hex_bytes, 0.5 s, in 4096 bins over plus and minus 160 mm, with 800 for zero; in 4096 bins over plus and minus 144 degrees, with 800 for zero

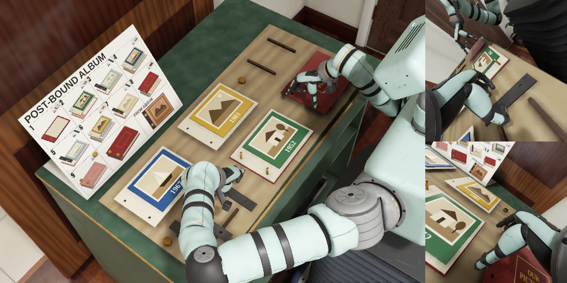R 186 1147 930, -15 97 -20, -80 0 60, 56, tips 13 -8 104, 13 83 106, 6 36 62. L -23 1188 659, 1 100 0, -62 0 -79, 24, tips 13 -14 91, 14 -65 91, 6 -37 63. Base. Camera 1226, -5 82 57, 100 6 0

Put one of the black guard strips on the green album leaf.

8008008008008008004F38008008008008008008008008007F57F985A800800800B4F800800800800800800800800800800800800
